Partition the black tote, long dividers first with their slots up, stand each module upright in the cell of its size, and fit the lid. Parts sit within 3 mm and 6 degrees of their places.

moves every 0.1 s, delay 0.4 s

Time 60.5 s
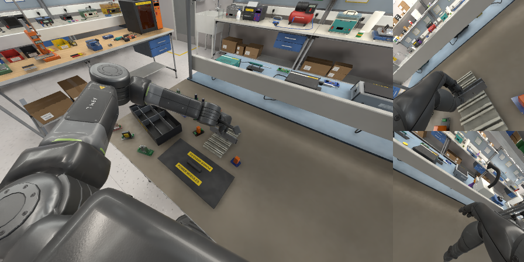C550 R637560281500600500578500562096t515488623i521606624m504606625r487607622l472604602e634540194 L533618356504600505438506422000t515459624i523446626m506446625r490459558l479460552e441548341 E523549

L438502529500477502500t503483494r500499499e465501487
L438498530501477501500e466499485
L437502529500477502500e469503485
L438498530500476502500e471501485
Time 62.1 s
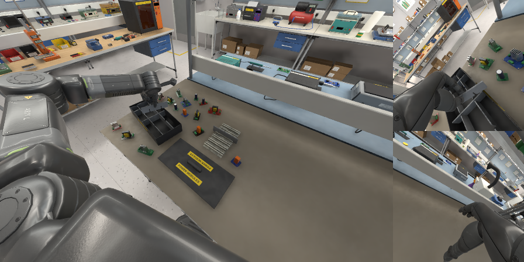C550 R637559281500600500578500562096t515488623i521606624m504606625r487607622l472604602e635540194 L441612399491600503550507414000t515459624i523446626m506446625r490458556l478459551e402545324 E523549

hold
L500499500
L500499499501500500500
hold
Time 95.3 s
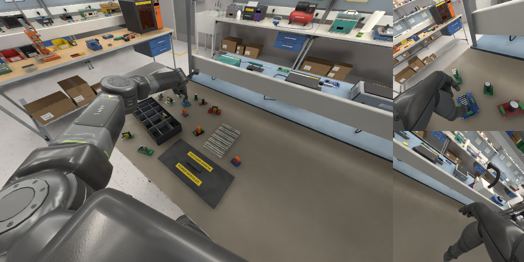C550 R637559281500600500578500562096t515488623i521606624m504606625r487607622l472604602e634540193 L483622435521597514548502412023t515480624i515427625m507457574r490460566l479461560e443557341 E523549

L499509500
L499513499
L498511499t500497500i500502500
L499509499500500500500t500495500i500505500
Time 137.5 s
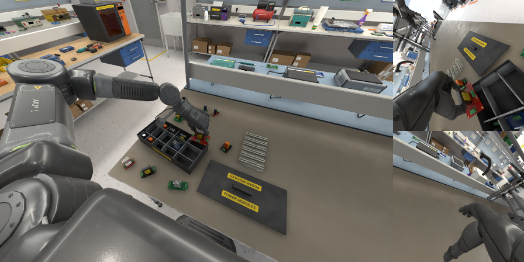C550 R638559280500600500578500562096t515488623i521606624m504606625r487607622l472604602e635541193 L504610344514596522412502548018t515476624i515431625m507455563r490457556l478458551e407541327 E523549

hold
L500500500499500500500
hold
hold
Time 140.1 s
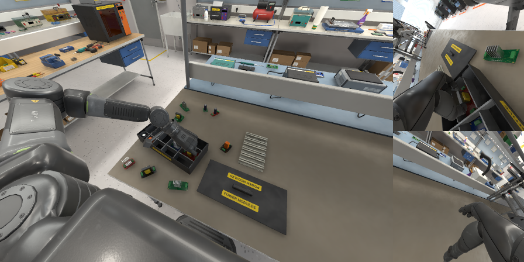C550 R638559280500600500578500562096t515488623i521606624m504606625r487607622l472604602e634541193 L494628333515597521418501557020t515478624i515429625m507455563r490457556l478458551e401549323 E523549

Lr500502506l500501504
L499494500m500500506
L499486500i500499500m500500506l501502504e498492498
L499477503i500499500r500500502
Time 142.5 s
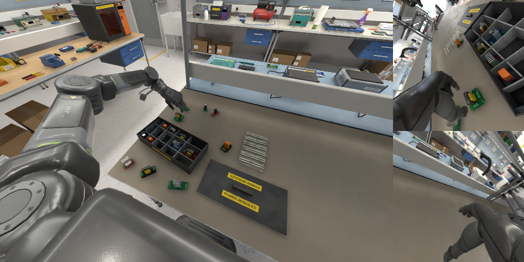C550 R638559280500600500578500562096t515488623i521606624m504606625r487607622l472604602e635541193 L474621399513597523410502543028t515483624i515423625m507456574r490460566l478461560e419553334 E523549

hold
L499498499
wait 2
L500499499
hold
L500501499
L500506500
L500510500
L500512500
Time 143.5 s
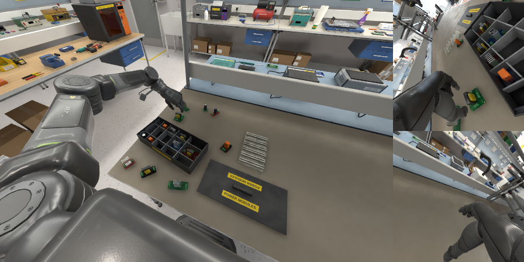C550 R638559280500600500578500562096t515488623i521606624m504606625r487607622l472604602e634541193 L474621398513597523410502543028t515483624i515423625m507456574r490460566l478461560e419553334 E523549

L500512499t500496500i500504500
L500509499t500495500i500505500
L500506499t500495500
Lt500496500i500504500
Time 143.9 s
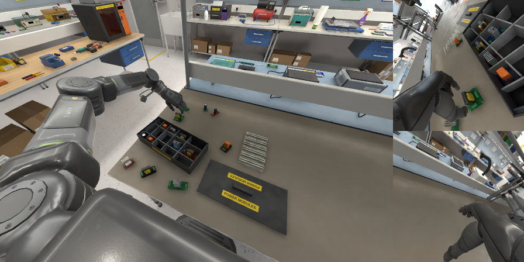C550 R638559280500600500578500562096t515488623i521606624m504606625r487607622l472604602e634541193 L474624398513597523410502543028t515483624i515423625m507456574r490460566l478461560e419554334 E523549

Lt500496500i500504500
Lt500496500i500499500
Lt500497499i500504499
Lt500492498i501510498m500500498r500499498l501500498
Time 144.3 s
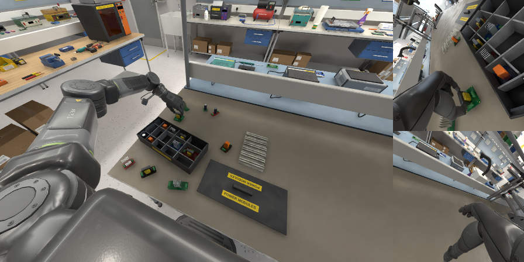C550 R638559280500600500578500562096t515488623i521606624m504606625r487607622l472604602e634541193 L474628398513597523410502543021t515478624i515428625m507456574r490460566l478461560e420557334 E523549

L500493500t501487497i502515497m500500497r500500497
L500484499m500500497r500500497l501500497
L500471499t501486497i502514497m500500497r500500497
L499461497t501485497m500500497r500500497l501500497
L496459487500501500500m500500497r500500497
L492466472500503500500
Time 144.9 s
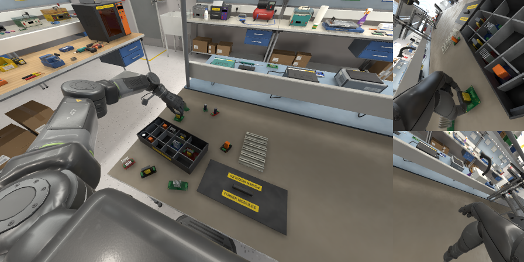C550 R638559280500600500578500562096t515488623i521606624m504606625r487607622l472604602e635541193 L474628398513597523410502543018t515476624i515430625m507456572r490460564l479461558e420557334 E523549

L487478455500504500500m500500497r500499497l500500498
L484489444500506500500e455491468
L483497438499507500500m500500497r500499498l500499498e457495465
L483499436499507500500e461499464
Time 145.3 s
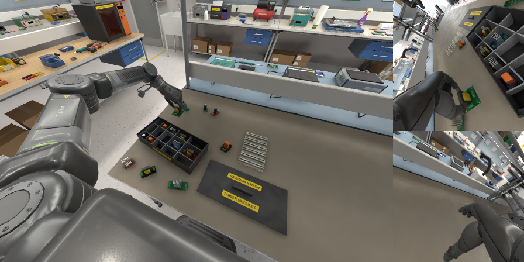C550 R638559280500600500578500562096t515488623i521606624m504606625r487607622l472604602e634541193 L474615397513596523410502543017t515476624i516430625m507456568r490460561l479461555e415551332 E523549

L484500440499506500500m500499498r500499498l500499499e465502464
L486499448499505500500
L490503463499504499500
L494507479r499498499l500499499
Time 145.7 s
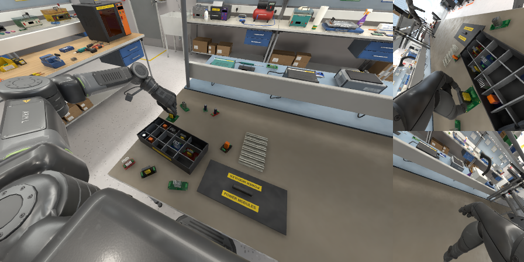C550 R638559280500600500578500562096t515488623i521606624m504606625r487607622l472604602e635541193 L469610377514596523413501549017t515476624i516430625m507456565r490459558l479460553e399548321 E523549

L498507491499502500500
hold
hold
hold
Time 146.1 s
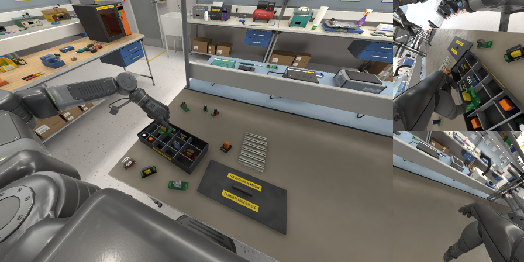C550 R638559280500600500578500562096t515488623i521606624m504606625r487607622l472604602e635541193 L464610357516596521417502555018t515476624i516430625m507455563r490458556l478459552e387549308 E523549

hold
hold
hold
L500500501
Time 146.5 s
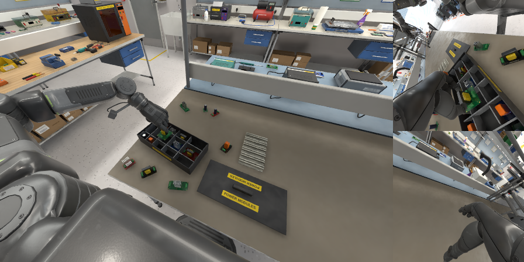C550 R638559280500600500578500562096t515488623i521606624m504606625r487607622l472604602e635541193 L463612354516597520418502557018t515476624i516430625m507455563r490457556l478458551e386549306 E523549

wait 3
L500506501501499499500t502488497i501512497
L500514501t501490498i500510498
L500518501501499499500t501492498i500508498
L500515500t500493499i501507499
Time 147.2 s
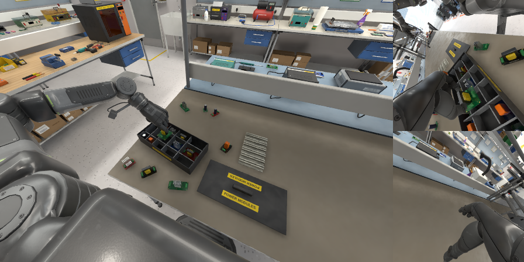C550 R638559280500600500578500562096t515488623i521606624m504606625r487607622l472604602e635541193 L463612354516597520418502557018t515476624i516430625m507455563r490457556l478458551e386549307 E523549

L500515500t500494499i501506499m500500501r500500501l500500501
L500517500t500494499i501505499r500501502
L501516500t500495499m500500502l501501502
L501513500t500496499i501504499
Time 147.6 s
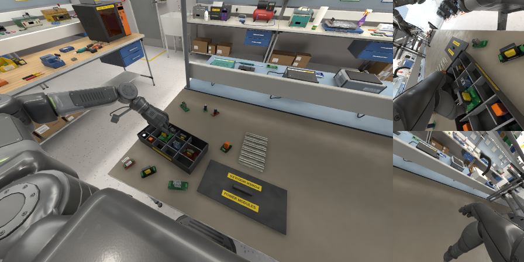C550 R638559280500600500578500562096t515488623i521606624m504606625r487607622l472604602e635541193 L463617355517596521417502556019t516476624i515430625m507455563r490457556l478458551e387550307 E523549

L500509500t500499500i500501500m500500499r500500499l500500499
L500506500t500501500i500499500r500499499
L500503500t500501500i500499500m500500499r500499499
Lt500502500i500498500
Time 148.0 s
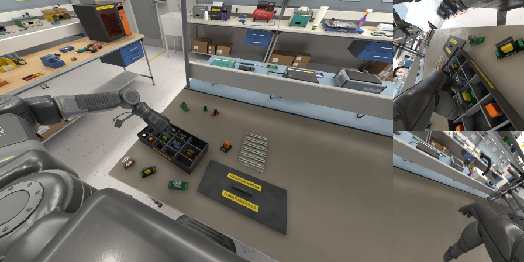C550 R638559280500600500578500562096t515488623i521606624m504606625r487607622l472604602e635541193 L463624355517596521417502556019t516477625i515430625m507455564r490458557l478459552e388551308 E523549

Lt500503500i500497500
Lt500504500i500497500
Lt500505500i500496500
Lt501506500
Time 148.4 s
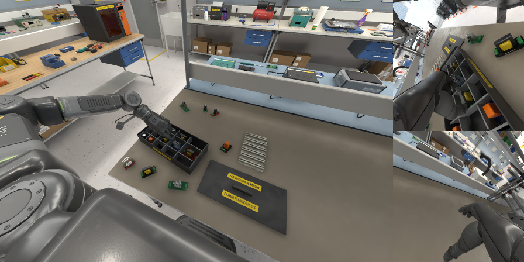C550 R638559280500600500578500562096t515488623i521606624m504606625r487607622l472604602e635541193 L463626355517596522417502556020t516477624i515428625m507455563r490457557l478459551e388552309 E523549

L500499500
Lt500507501i499495501
hold
L500497500t500507501i499494501
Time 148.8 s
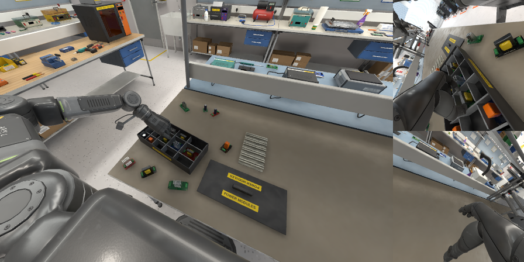C550 R638559280500600500578500562096t515488623i521606624m504606625r487607622l472604602e635541193 L463626355517596522417502556021t516478624i515428625m507455563r490457556l478459551e388552309 E523549

L500493500
L500486501t500506501i500497500
L500480501t500501500i501502499m500501503r500501502l500500501
L500479500t500497500i501503500m500501506r500502503l501502503
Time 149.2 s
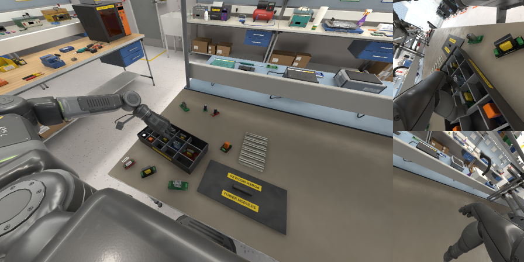C550 R638559280500600500578500562096t515488623i521606624m504606625r487607622l472604602e635541193 L463626355517596522417502556023t516479624i515427625m507455563r490457556l478459551e388552309 E523549

L501482500t499496500m500500506r500503504l501502505
L501488500t499496500i500502500m500500506r500503504l501501503
Lm499500505r500502503
Lr500500502l500500502
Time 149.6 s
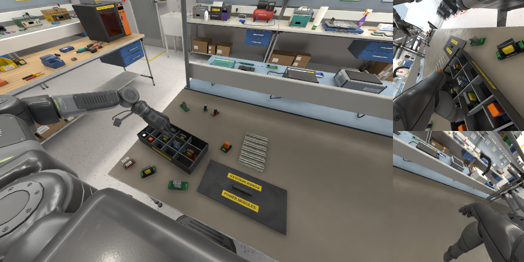C550 R638559280500600500578500562096t515488623i521606624m504606625r487607622l472604602e635541193 L463620355517596522417502556030t516485625i515424625m507456565r490458558l478459552e387551308 E523549

Lm500500502r500500502
L500499500r500500502
Lr500500502l501500502
hold
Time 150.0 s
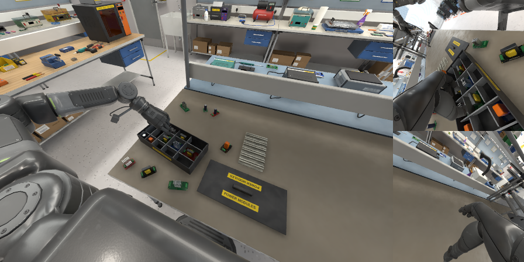C550 R638559280500600500578500562096t515488623i521606624m504606625r487607622l472604602e635541193 L463616355517596522417502556024t515481625i515426626m506456573r490461562l478461556e386550307 E523549

Lr500499501
Re501500500 Lr500499501l500500501e499507498
hold
Le499509497
hold
Le500510497
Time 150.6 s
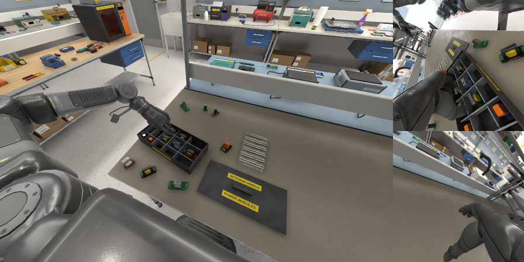C550 R638559280500600500578500562096t515488623i521606624m504606625r487607622l472604602e635541193 L463616355517596522417502556024t515481625i515426625m506456574r490460565l479461559e386550307 E523549

hold
Le500510498
hold
Le500510498
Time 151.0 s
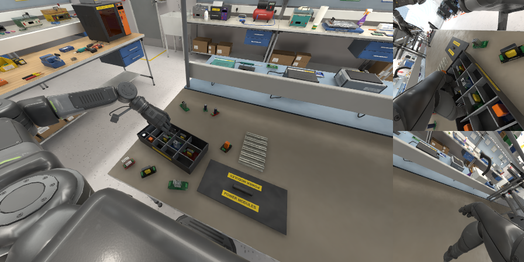C550 R638559280500600500578500562096t515488623i521606624m504606625r487607622l472604602e635541193 L463616354517596522417502556024t515481625i515426625m506456574r490460566l479461560e386553306 E523549

Le500510498
Le500513497
Le500513497
Le501513498
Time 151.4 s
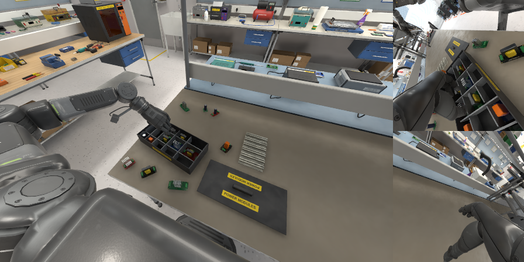C550 R638559280500600500578500562096t515488623i521606624m504606625r487607622l472604602e635541193 L463616354517596522417502556024t515481625i515426625m506456574r490460566l479461560e386556305 E523549

Le501515497
Le502517497
Le503520497
Le505524497
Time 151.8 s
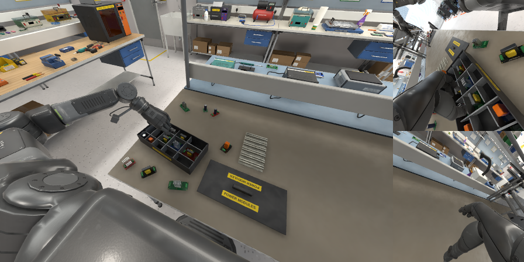C550 R638560280500600500578500562096t515488623i521606624m504606625r487607622l472604602e635541193 L463616354517596522417502556024t515481625i515426625m506456574r490460566l479461560e386561304 E523549

Le506526496
Le508528496
Le511532496
Le511528497
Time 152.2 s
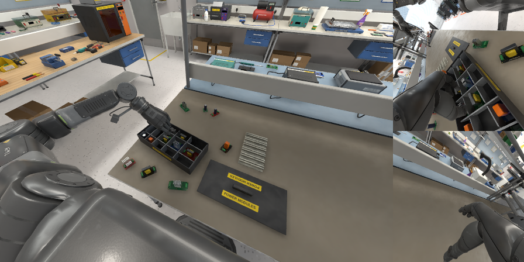C550 R638559280500600500578500562096t515488623i521606624m504606625r487607622l472604602e635541193 L463616355517596522417502556024t515481625i515426625m506456574r490460566l479461560e387567303 E523549

hold
hold
hold
L508500506500495500500t500495500i500504500
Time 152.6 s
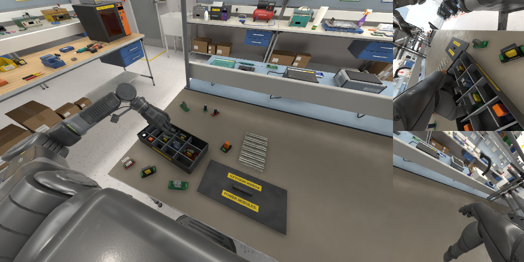C550 R638559280500600500578500562096t515488623i521606624m504606625r487607622l472604602e635541193 L463616354518596522417503556024t515481625i515426625m506456574r490460566l479461560e390579302 E523549

L516500513500490500500t500494500i500505500
L528500521500482500500i500505500
L537500528500476500500t500494499i500505499m500500499r500500499l500500499
L546500535500471500500t500499500i500502500m499500500r500500501l501500500
L550500539500468500500r500500501
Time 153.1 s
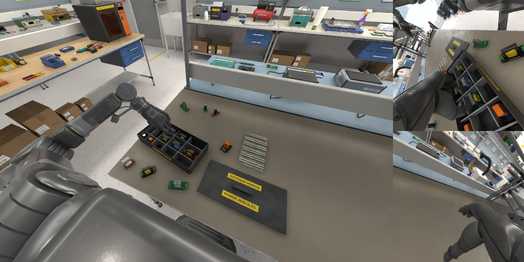C550 R638559280500600500578500562096t515488623i521606624m504606625r487607622l472604602e635541193 L464616355517596522416502554023t515480625i515427626m506456574r490460566l479461560e392583302 E523549

L552500540500466500500m500500501
L553500540501465500500t500501500
L553499541501465500500
L553499541501466500500e563512524
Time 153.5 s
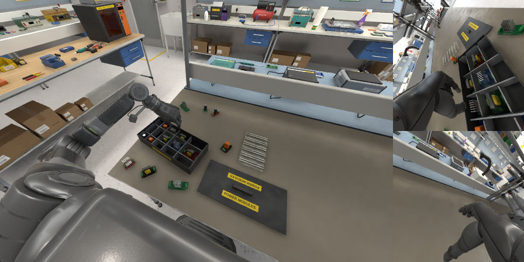C550 R638559280500600500578500562096t515488623i521606624m504606625r487607622l472604602e635541193 L477617366509596525404502527013t515473624i515433625m506456574r490460566l479461559e401589308 E523549

L552500541501466500500
L553500541501465500500
L552500542501465500500
L550500540501467500500
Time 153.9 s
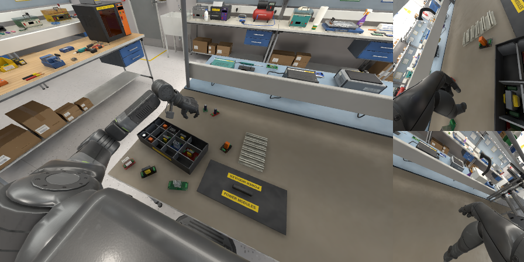C550 R638559280500600500578500562096t515488623i521606624m504606625r487607622l472604602e635541193 L497617382496597526402502480015t515475625i515432626m506457574r490460567l479461560e420595319 E523549

L543504533501472500500
L533508526501478500500
L518512515501487500500
L507513507501493500500
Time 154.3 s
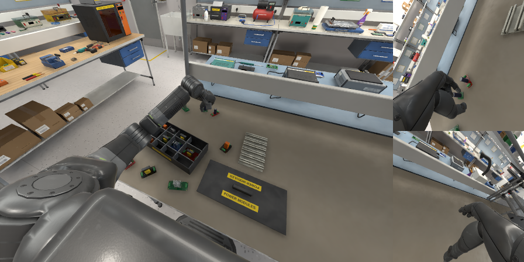C550 R638560280500600500578500562096t515488623i521606624m504606625r487607622l472604602e634541193 L517617398485597521421501438015t515475625i515432626m506457574r490460567l479461560e448595328 E523549

L499509502
L498504500
hold
hold
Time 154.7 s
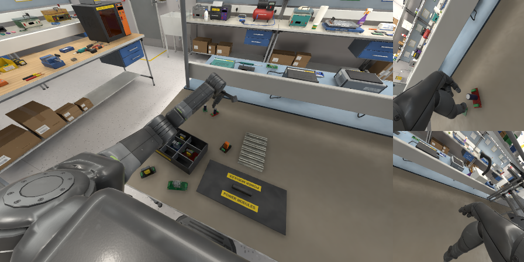C550 R638560280500600500578500562096t515488623i521606624m504606625r487607622l472604602e634541193 L531620409479597515444501417015t515475625i515432626m506457574r490460567l479461560e469588330 E523549

hold
hold
hold
L497498499
